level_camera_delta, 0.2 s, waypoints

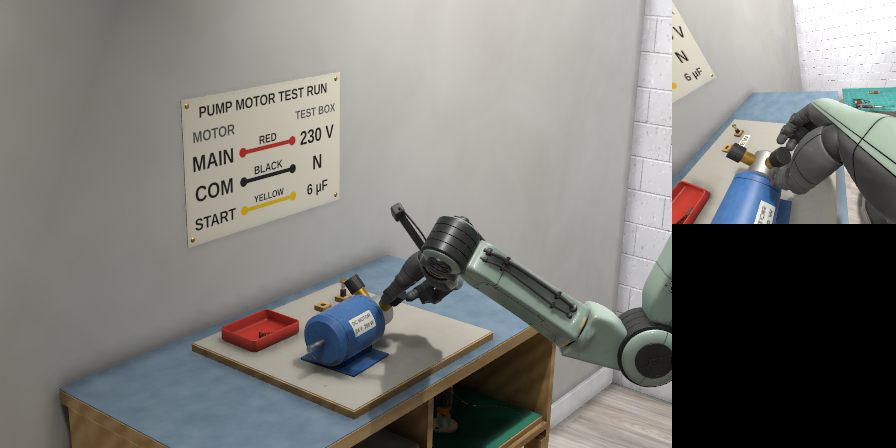R 111 630 1578, -57 71 42, 64 6 76, 41, tips 19 27 148, 31 86 150, 8 86 150, -13 49 80. Base. Camera 751, 0 30 95, 100 0 0

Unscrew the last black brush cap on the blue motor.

R500500500500500500499t500501500i500499500m500498500r500500500 B500500500
